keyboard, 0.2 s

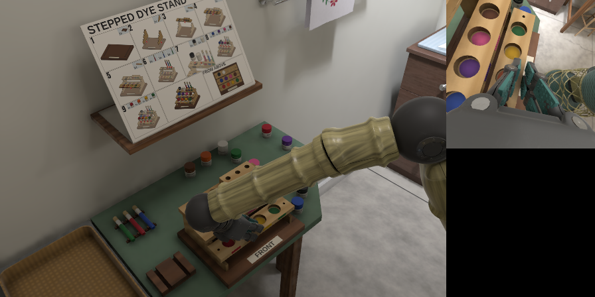R 41 876 723, 49 77 40, 64 0 -77, 12. Base. Camera 976, -3 63 77, 100 4 0

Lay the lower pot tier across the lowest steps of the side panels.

> f3 x12
